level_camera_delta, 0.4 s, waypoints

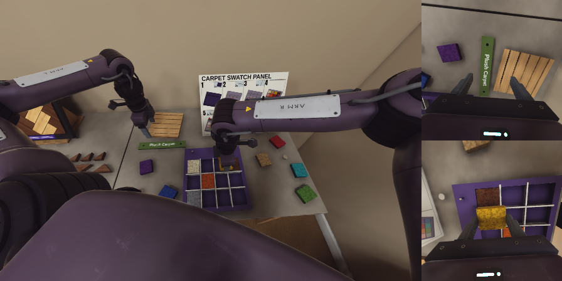R 62 528 268, 7 100 7, 8 6 -99, 64. L -278 494 421, 0 100 0, -7 0 100, 85. Base. Head 22 55. Camera 1436, 0 82 58, 100 0 0

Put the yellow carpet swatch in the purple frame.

R482516510500500500488 L500500500500500500500 B500500500
